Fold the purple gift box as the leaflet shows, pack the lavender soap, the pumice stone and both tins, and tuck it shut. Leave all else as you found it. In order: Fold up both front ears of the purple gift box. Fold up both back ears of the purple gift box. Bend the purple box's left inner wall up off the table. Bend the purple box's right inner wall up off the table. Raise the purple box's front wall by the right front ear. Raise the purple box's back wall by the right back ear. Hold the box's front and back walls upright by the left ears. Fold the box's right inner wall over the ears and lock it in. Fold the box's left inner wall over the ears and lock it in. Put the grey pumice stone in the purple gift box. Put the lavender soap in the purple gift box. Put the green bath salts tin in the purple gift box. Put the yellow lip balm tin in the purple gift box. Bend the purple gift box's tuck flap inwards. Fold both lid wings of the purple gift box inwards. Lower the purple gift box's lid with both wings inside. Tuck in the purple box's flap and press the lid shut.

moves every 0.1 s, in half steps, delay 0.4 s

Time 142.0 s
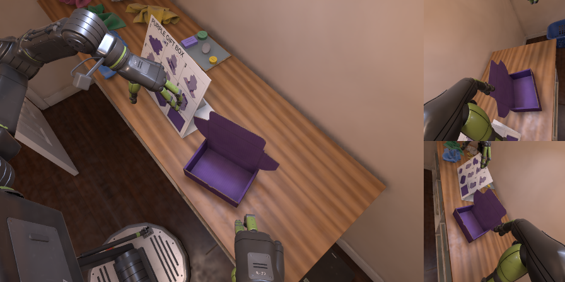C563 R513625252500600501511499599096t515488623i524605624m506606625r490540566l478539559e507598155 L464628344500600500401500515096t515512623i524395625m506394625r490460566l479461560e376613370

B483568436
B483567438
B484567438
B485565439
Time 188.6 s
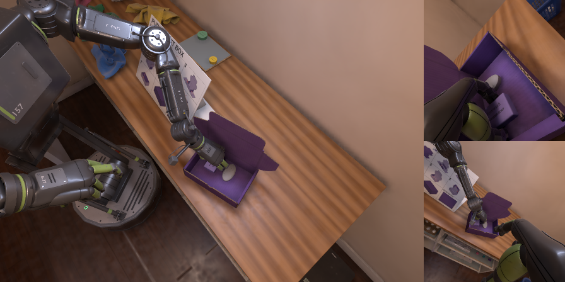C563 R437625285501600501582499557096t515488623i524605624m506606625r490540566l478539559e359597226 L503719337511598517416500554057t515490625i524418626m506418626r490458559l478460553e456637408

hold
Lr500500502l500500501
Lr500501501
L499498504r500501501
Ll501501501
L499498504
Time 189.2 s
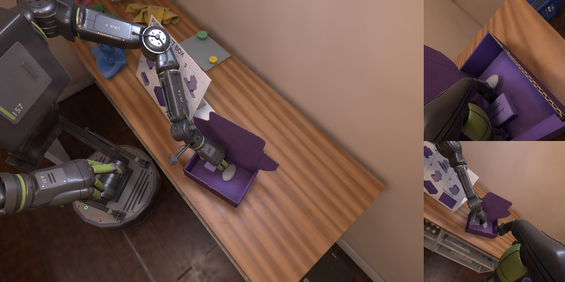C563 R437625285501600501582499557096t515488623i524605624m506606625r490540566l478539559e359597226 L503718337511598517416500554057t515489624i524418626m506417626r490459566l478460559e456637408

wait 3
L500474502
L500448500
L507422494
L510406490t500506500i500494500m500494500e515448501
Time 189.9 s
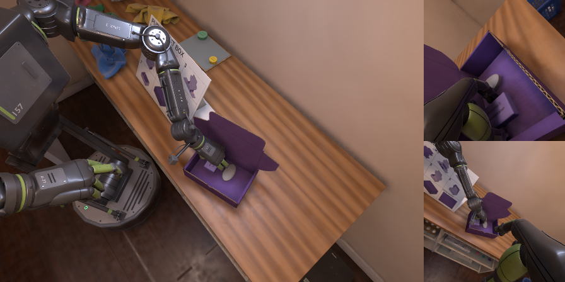C563 R437625285501600501582499557096t515488623i524605624m506606625r490540566l478539559e359597226 L503718337511598517416500554057t515489624i524418626m506417626r490460566l479461560e456637409

L505396485t500510500i500490500m500490500e514442499
L494396485e511446502
L469406489497500503500e507454513
L445414494495500503500e504456519
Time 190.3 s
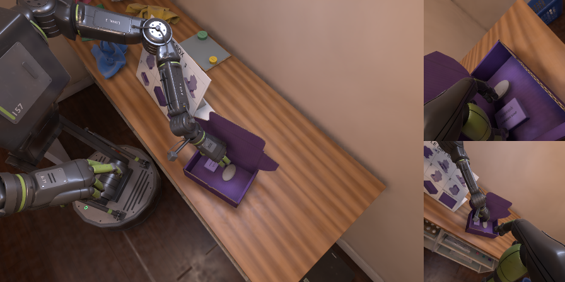C563 R437625286501600501582499557096t515488623i524605624m506606625r490540566l478539559e359597226 L505704336511598517416500554058t515490624i524417626m506416626r490460566l479461560e458629411

L433418505495496503500
L433418513495492503500
L438418527493488506500
L446420541493482506500
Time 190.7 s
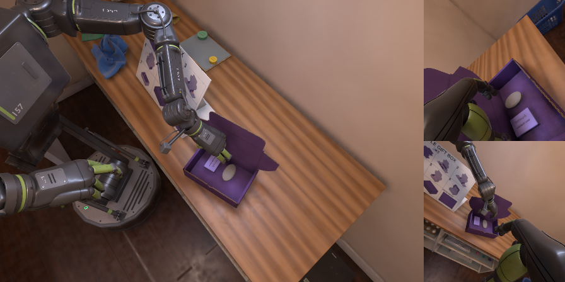C563 R437625285501600501582499557096t515488623i524605624m506606625r490540566l478539559e359597226 L501685333511598516416500554076t515498624i524408626m506408626r490460566l479461560e460620412

L455422555493476506500
L462428568495472503500e487460552
L471434579495470503500
L479440587495468503500
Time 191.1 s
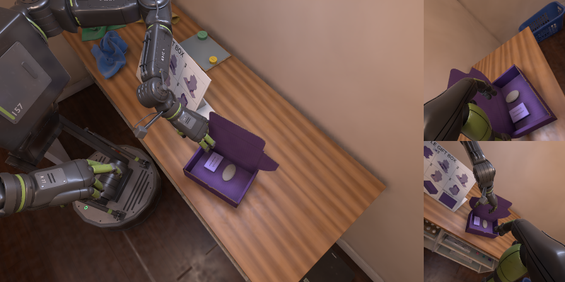C563 R436625285501600501582499557096t515488623i524605624m506606625r490540566l478539559e359597226 L487668337507599512412501548076t515499624i524408626m506408626r490460566l479461560e459612419

L489450595493466504500
L494458600495464503500
L499466603494464501500
L503470604494464501500e455492574
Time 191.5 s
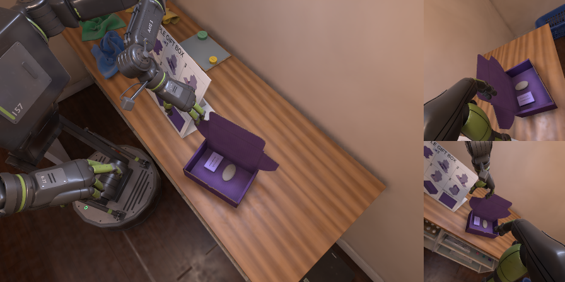C563 R437625286501600501582499557096t515488623i524605624m506606625r490540566l478539559e359597226 L479651354503600507404501526076t515499624i524408626m506407626r490460566l479461560e455603435

L508478605494464501500
L510484604496464499500
L510490604496466499500
L512492606496466499500
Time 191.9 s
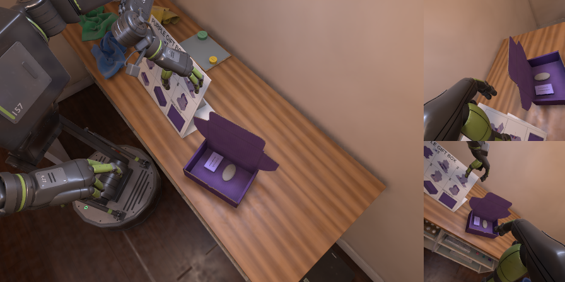C563 R437625286501600501582499557096t515488623i524605624m506606625r490540566l478539559e359597226 L479644375500600503400500500076t515499624i524408626m506407626r490460566l479461560e447602451

L514498606496468499500
L516504605496468499500
L518508603498466499500
L518510603498466499500
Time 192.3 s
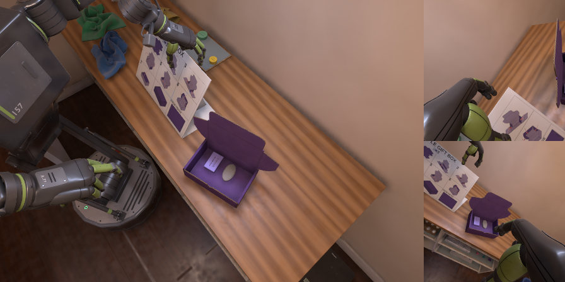C563 R437625286501600501582499557096t515488623i524605624m506606625r490540566l478539559e359597226 L481641395501600499403500477076t515499624i524408626m506407626r490460566l479461560e438603462

L517514601497468497500
L515518601497468497500
L515522599497468497500
L515524599497468497500
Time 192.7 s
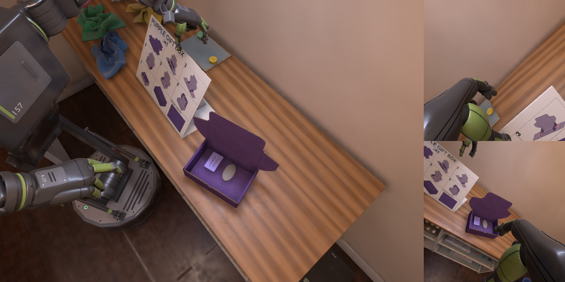C563 R437625286501600501582499557096t515488623i524605624m506606625r490540566l478539559e359597226 L486643421502600496413500451076t515499624i524408626m506407626r490460566l479461560e422607475

L514528597497470497500
L514530597499470496500
L512536596499468496500
L511538594499466494500
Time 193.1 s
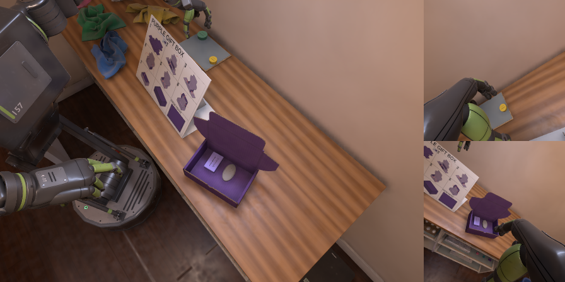C563 R437625286501600501582499557096t515488623i524605624m506606625r490540566l478539559e359597226 L490648443506600494427500431076t515499624i524408626m506407626r490460566l479461560e412609480

L509542590499468494500
L507544591499468496500
L504548587499466496500
L503552585499466494500
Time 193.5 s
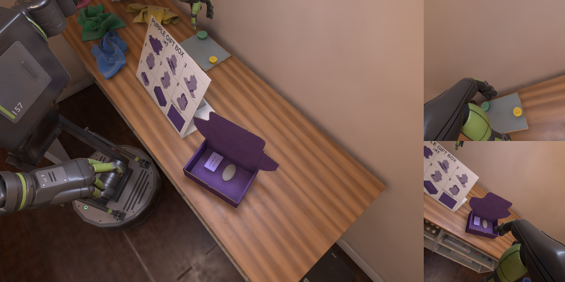C563 R437625286501600501582499557096t515488623i524605624m506606625r490540566l478539559e359597226 L494656464510599494446500416076t515499624i524408626m506407626r490460566l479461560e407609482

L499556584499466494500
L494560581501464494500
L491562576501464494500
L486564571501464496500
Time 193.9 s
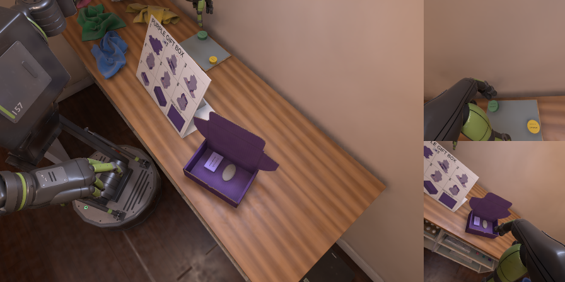C563 R437625286501600501582499557096t515488623i524605624m506606625r490540566l478539559e359597226 L495666481513599495465500406076t515499624i524408626m506407626r490460566l479461560e406610483

L480568566501464496500
L477568561501464494500
L474568557501462494500e535512484
Re500500500 L475564553501466496500e539514481
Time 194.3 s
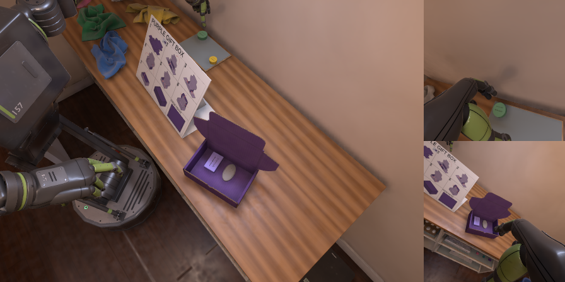C563 R437625286501600501582499557096t515488623i524605624m506606625r490540566l478539559e359597226 L494682501518598499495500400076t515499624i524408626m506407626r490460566l479461560e410611481

L485538532501480498500
L494510510502492500500
hold
hold
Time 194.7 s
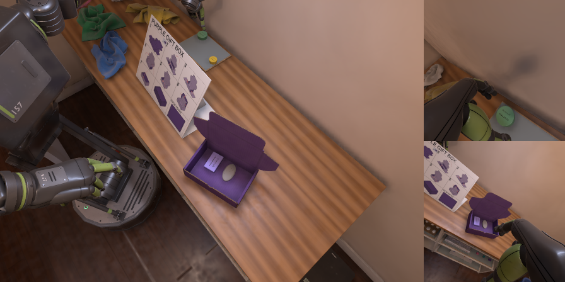C563 R437625286501600501582499557096t515488623i524605624m506606625r490540566l478539559e359597226 L490698514521598504522500402076t515499624i524408626m506407626r490460566l479461560e418614478

hold
hold
L499496496
L499496494
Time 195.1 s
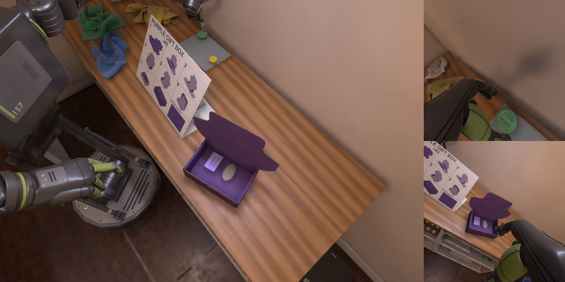C563 R437625286501600501582499557096t515488623i524605624m506606625r490540566l478539559e359597226 L489700516522597506525500403076t515499624i524408626m506407626r490460566l479461560e419615477

hold
hold
hold
L498524500t500498501i500499500m500501500
L498552500t500493501i500501500m500503500r500500499l500500499
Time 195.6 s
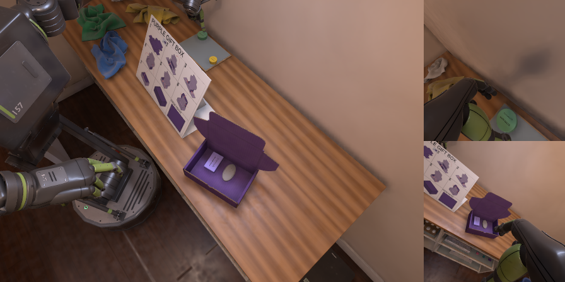C563 R437625286501600501582499557096t515488623i524605624m506606625r490540566l478539559e359597226 L489700515521598506525500403076t515499624i524408626m506407626r490460566l479461560e419615477

L500558500t500498500i500499500m500501500r499500500l500499500
L500548500t500494500i500502500m500503500r500500499l500500499
L498540499t500490499i500505500m500505499r500500497l500500497
L496536499t500502500i500502500m500500499r500500501l500500501
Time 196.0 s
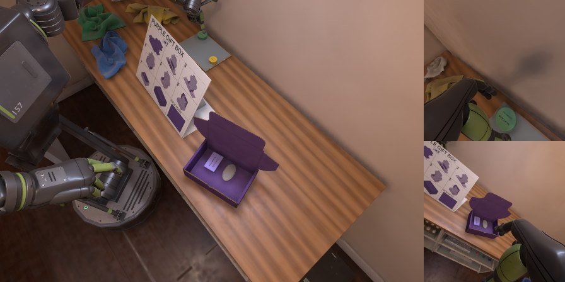C563 R437625286501600501582499557096t515488623i524605624m506606625r490540566l478539559e359597226 L489705515521598506525500403074t515497625i524408626m506408626r490460566l479461560e422617475

L496520499m500498500l500500501
Lr500500502
hold
Lt500498499i500503499m500505500
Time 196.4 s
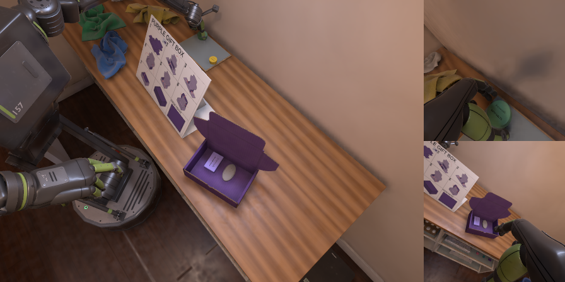C563 R437625286501600501582499557096t515488623i524605624m506606625r490540566l478539559e359597226 L490715515521598506525500403063t515489625i524411626m506412625r490460564l479461558e426621472

hold
Lt500497500i500503500m500505500
Lt500495500i500506500m500505500
Lt500495500m500505500
Li500505500m500505500
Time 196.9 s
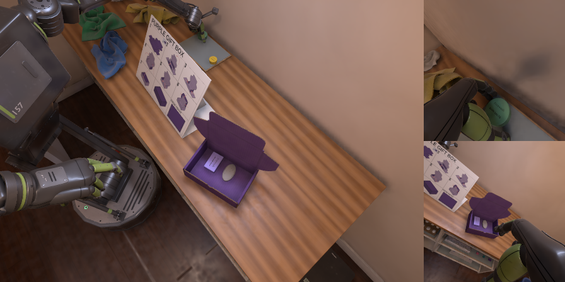C563 R437625286501600501582499557096t515488623i524605624m506606625r490540566l478539559e359597226 L489717515521598506525500403070t515496625i524411626m506410625r490460566l478461559e427623471

Lt500496500i500505500m500505500
Lt500496500i500505500m500505500
Lt500495500i500505500m500505500
Lt499500500i500505500m500505500
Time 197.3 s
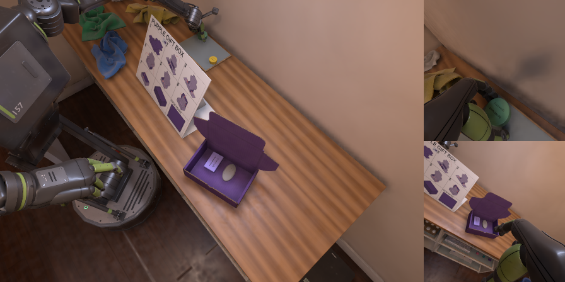C563 R437625286501600501582499557096t515488623i524605624m506606625r490540566l478539559e359597226 L489717515521598506525500403058t515491624i524417625m506417625r490460566l478461559e427623471

Lt500497500i500501500m500501500
Lt500491500i500503500m500503499r500500498l501500499
Lt501484498i499504499m500504498r500500497l501500497
Lt501484498i499506499m500506498
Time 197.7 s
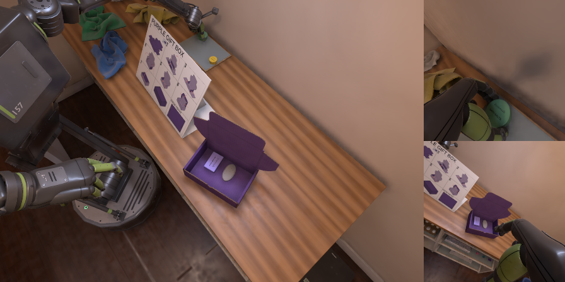C563 R437625286501600501582499557096t515488623i524605624m506606625r490540566l478539559e359597226 L489717515521598506525500403050t515487624i524422625m506423626r490460566l478461559e427623471

L498492499t501484498i499508499m500508498r500500497l501500497
L498468499i499509499m500509498r500500497l501500497
L498446499
L498456500r500500497l500500498
Ll500500498
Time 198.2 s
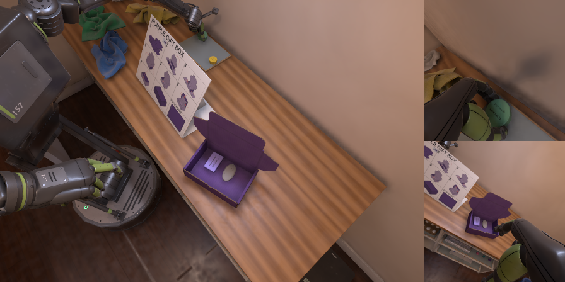C563 R437625286501600501582499557096t515488623i524605624m506606625r490540566l478539559e359597226 L489717515521598506525500403048t515485624i524422625m506423625r490460563l479461557e427623471

Lr500499497
L498498499
Ll500499499
L497490495500502500500
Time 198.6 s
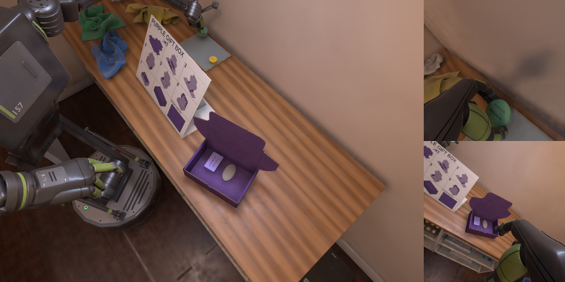C563 R437625286501600501582499557096t515488623i524605624m506606625r490540566l478539559e359597226 L489709515521598506525500403047t515486625i524423625m506424625r490460560l479461554e423619474

L499462469500514500500r499499499l500499499
L501432442499528502500
L502418428499534504500
L501416426501534504500r500499499l500499499
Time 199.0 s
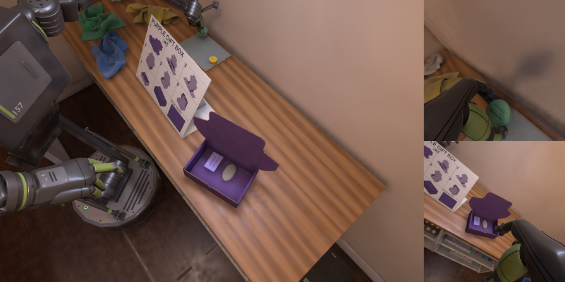C563 R437625286501600501582499557096t515488623i524605624m506606625r490540566l478539559e359597226 L490709515521598506525500403047t515486625i524423625m506424625r491459558l479461552e423619474

L501420426499534504500
L501424424499534504500
L498426420499534504500
L496428419501532504500
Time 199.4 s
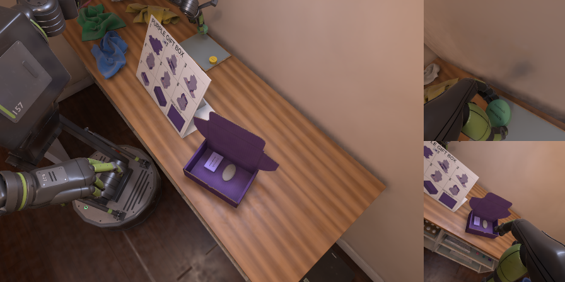C563 R437625286501600501582499557096t515488623i524605624m506606625r490540566l478539559e359597226 L490697505520598502508500400047t515486625i524423625m506424625r490459557l479460552e414613479

L491430416501532504500
L490434412501532504500
L490438410501532504500e494504501
L490440410501532506500e502504500
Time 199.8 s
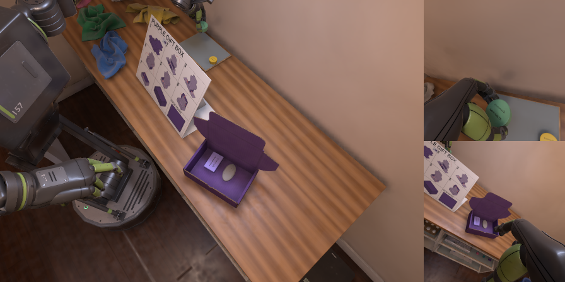C563 R437625286501600501582499557096t515488623i524605624m506606625r490540566l478539559e359597226 L490679486517599497480500402047t515486625i524423625m506424625r490458556l478459551e405610483

L487442409501532506500e510502498
L487444407501532504500
L484450403501534504500
L484454403501532504500
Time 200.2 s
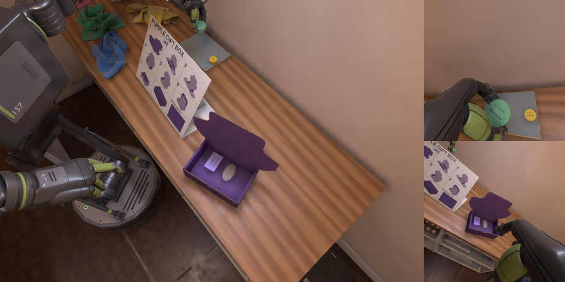C563 R437625286501600501582499557096t515488623i524605624m506606625r490540566l478539559e360598226 L488666467513599495457501410047t515486625i524423625m506424625r490458556l478459551e403610483

L485456399503532503500
L483460399503532503500e547490481
Re498496500 L482464397503534503500e550484476
L484468397500532502500
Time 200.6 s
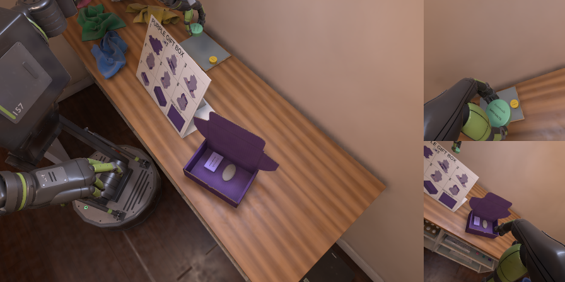C563 R437625286501600501582499557096t515488623i524605624m506606625r490540566l478539559e360597226 L486655450509599494438501421047t515486625i524423625m506424625r490458556l478459551e407610482

L484474395502532501500
L482478395503532503500
L484482395503532503500
L485488393502532501500e566482446
